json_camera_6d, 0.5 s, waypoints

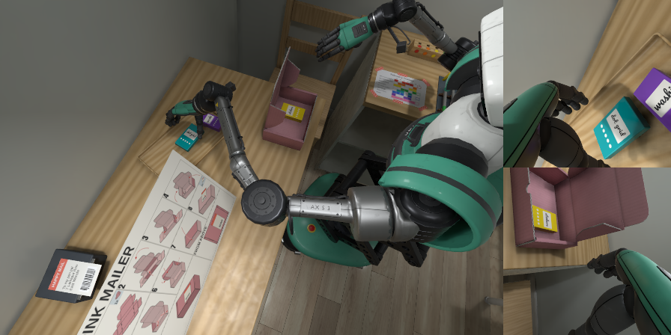R 291 -403 818, -24 -3 97, -90 38 -21, 96, tips 15 -13 123, 21 105 124, 4 107 125, -13 107 121, -28 104 103. L -219 -136 799, -25 65 72, 84 52 -18, 88, tips 15 5 124, 21 -99 126, 4 -99 125, -13 -99 122, -28 -98 105. Base. Camera 1570, 2 -37 -93
{"right": {"position": [0.291, -0.403, 0.818], "rotation": [0.367, 0.923, 0.118, -0.900, 0.384, -0.207], "gripper": 0.096, "thumb": [0.015, -0.013, 0.123], "index": [0.021, 0.105, 0.124], "middle": [0.004, 0.107, 0.125], "ring": [-0.013, 0.107, 0.121], "little": [-0.028, 0.104, 0.103]}, "left": {"position": [-0.219, -0.136, 0.799], "rotation": [0.490, -0.553, 0.674, 0.836, 0.516, -0.185], "gripper": 0.088, "thumb": [0.015, 0.005, 0.124], "index": [0.021, -0.099, 0.126], "middle": [0.004, -0.099, 0.125], "ring": [-0.013, -0.099, 0.122], "little": [-0.028, -0.098, 0.105]}, "base": [0.000, 0.000, 0.000]}

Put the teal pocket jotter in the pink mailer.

{"right": {"position": [0.291, -0.403, 0.817], "rotation": [0.367, 0.923, 0.118, -0.900, 0.384, -0.207], "gripper": 0.096, "thumb": [0.016, -0.012, 0.123], "index": [0.021, 0.105, 0.125], "middle": [0.004, 0.107, 0.125], "ring": [-0.013, 0.107, 0.121], "little": [-0.028, 0.105, 0.102]}, "left": {"position": [-0.227, -0.125, 0.822], "rotation": [0.483, -0.557, 0.675, 0.841, 0.510, -0.182], "gripper": 0.079, "thumb": [0.015, 0.000, 0.124], "index": [0.021, -0.095, 0.126], "middle": [0.004, -0.093, 0.126], "ring": [-0.013, -0.095, 0.122], "little": [-0.028, -0.083, 0.109]}, "base": [0.000, 0.000, 0.000]}
